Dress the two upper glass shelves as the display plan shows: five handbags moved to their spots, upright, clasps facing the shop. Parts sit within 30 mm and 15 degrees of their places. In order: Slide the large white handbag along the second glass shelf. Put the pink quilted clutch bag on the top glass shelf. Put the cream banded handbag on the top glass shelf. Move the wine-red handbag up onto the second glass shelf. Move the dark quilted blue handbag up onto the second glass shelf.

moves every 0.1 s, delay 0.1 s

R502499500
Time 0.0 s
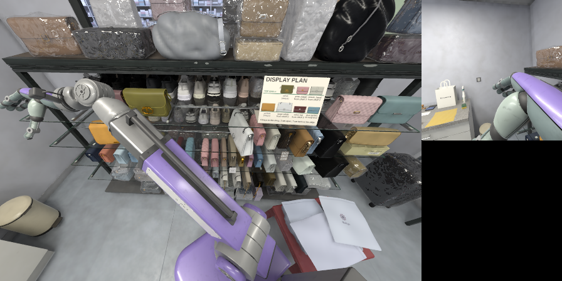C544 R364555329430555454429458557093t515490622i521603619m504605623r487605619l472601598e437555327 E468545

B498501496
B494505486
B489510473
B484515460
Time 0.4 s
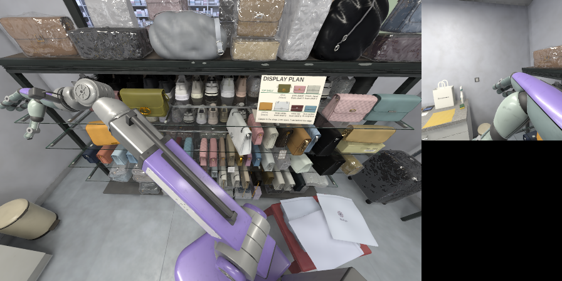C544 R366555331429556456431458558093t515490622i521603619m504605623r487605619l472601598e438555327 E468545

R501499499 B479520448
B475524438
B472527430
B470528425
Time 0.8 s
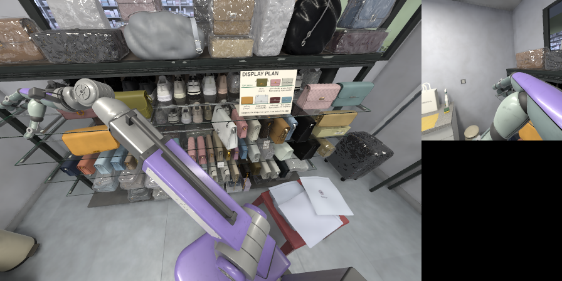C545 R370558328430556455430458557093t515490622i521603619m504605623r487605619l472602598e441558325 E468545

B470529424
B470529425
B471528427
B474525434
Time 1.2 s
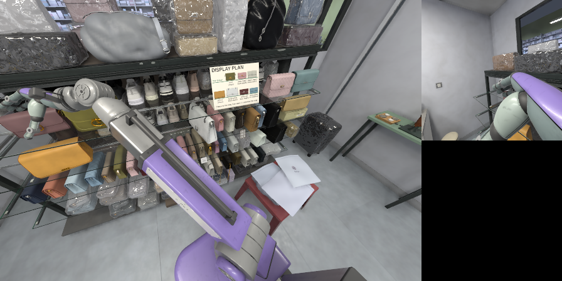C544 R370558331430556456430458558093t515490622i521603619m504605623r487605619l472602598e442558327 E468545

B478521443
B481517453
B486512466
B492507480
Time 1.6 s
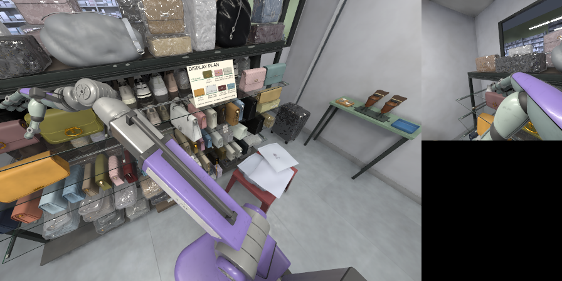C545 R369558328430556456430458558093t515490622i521603619m504605623r487605619l472602598e442557325 E468545

hold
hold
hold
hold
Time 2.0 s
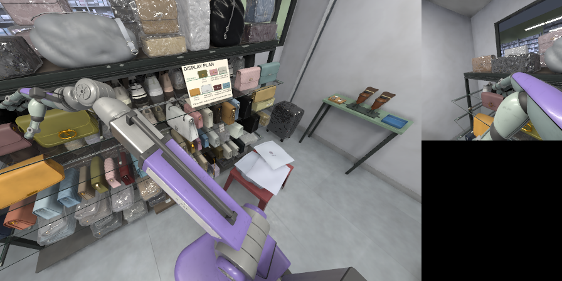C544 R366557329431556454429458556093t515490622i521603619m504605623r487605619l472602598e439557327 E468545

E501500
E514495
E541485
E573473
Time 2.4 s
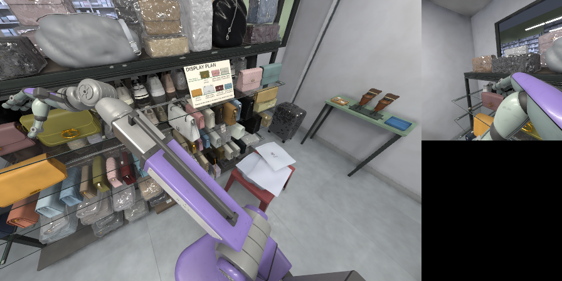C544 R367557330430556455429458557093t515490622i521603619m504605623r487605619l472602598e440557328 E471543

E596464
E600463
E583469
hold
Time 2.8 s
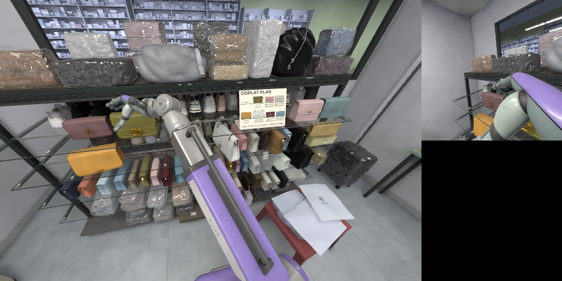C537 R410560366419556480452458577093t515490622i521603619m504605623r487605619l472602598e479560340 E493535

hold
hold
hold
hold
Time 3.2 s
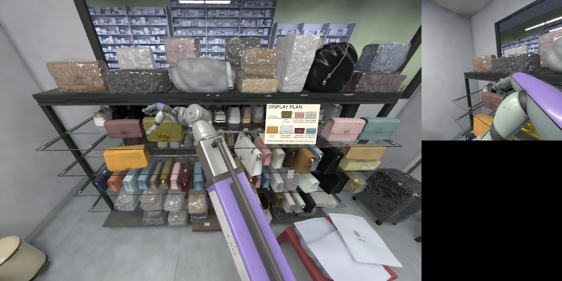C534 R436563378417556495467458584093t515490622i521603619m504605623r487605619l472602598e498563340 E498533

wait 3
R502502499
R502506499e499508500
R501511500e500512500
R501515500e500516501
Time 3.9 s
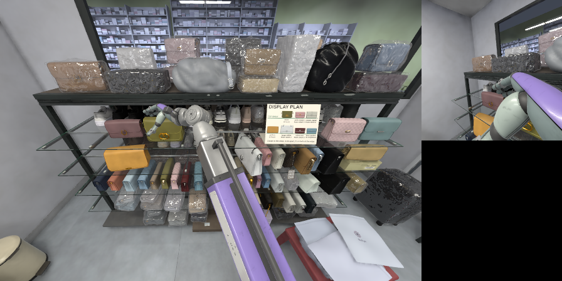C534 R436566378417556495467458584093t515490622i521603619m504605623r487605619l472602598e498565340 E498533

R501519500e500520500
R502523499e501524500
R502528499e500528499
R501526499e500527499
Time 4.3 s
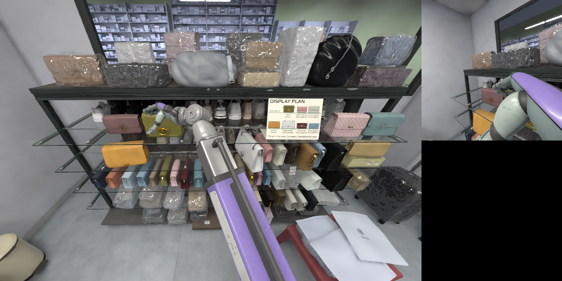C534 R434568379417556495467458585093t515490622i521603619m504605623r487605619l472602598e496567340 E498533

R501525499e500525499
R501524500e500525500
R502524500e500525500
R502525500e500526500
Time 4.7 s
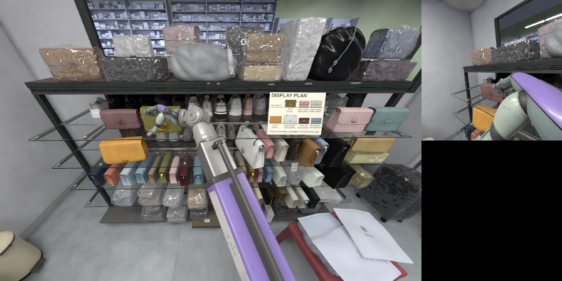C533 R435566381417556495467458584093t515490622i521603619m504605623r487605619l472602598e498565342 E498533

R501525499e500526500
R501524499e500525500
R501523499e500524500
R502522500e500523500
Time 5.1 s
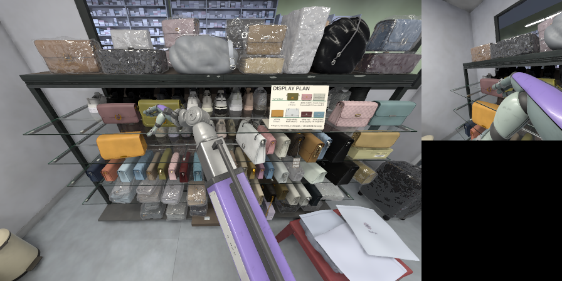C533 R437565379417556495467458584093t515490622i521603619m504605623r487605619l472602598e499564341 E498533

R501523500e500524500
R501524499e500525500
R501524499e500525500
R502522499e500523499
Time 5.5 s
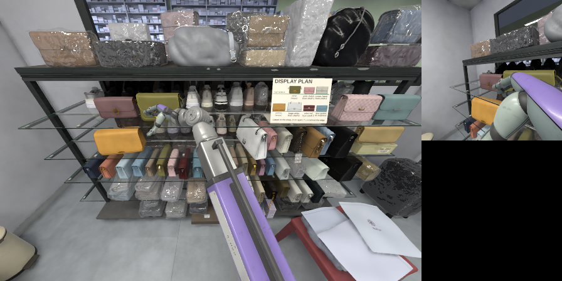C532 R437564382417556495467458585093t515490622i521603619m504605623r487605619l472602598e499563344 E498533

R501523500e500524500
R501524500e500525500
R501526500e500526500
R502524499e500525499
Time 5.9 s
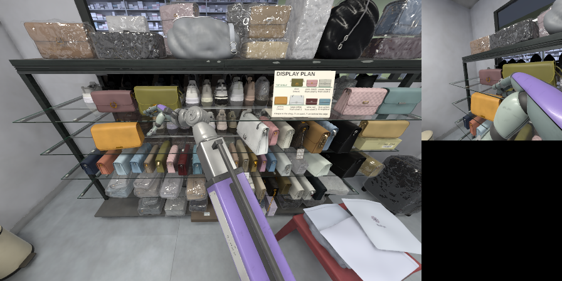C534 R437565377417556495467458585093t515490622i521603619m504605623r487605619l472602598e499565339 E498533

R501524499e500525500
R501521499e500522500
R501519500e500520500
R501520500e500521500
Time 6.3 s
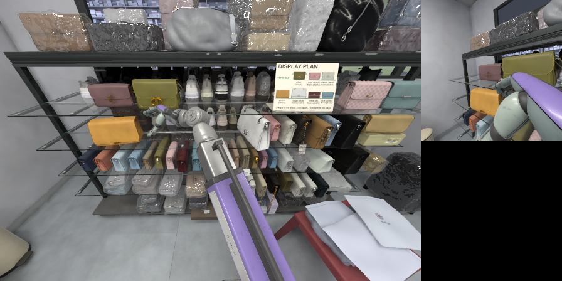C533 R435565379417556495466458584093t515490622i521603619m504605623r487605619l472602598e497563341 E498533

R501523500e500524500
R501523499e500524500
R501519499e500520499
R501514499e500516500
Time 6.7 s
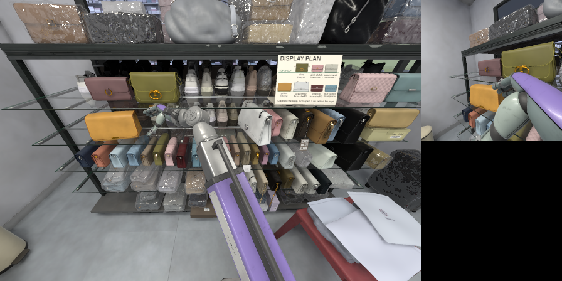C533 R435563377417556494466458584093t515490622i521603619m504605623r487605619l472602598e498563339 E498533

R501510500
hold
R502501499
hold
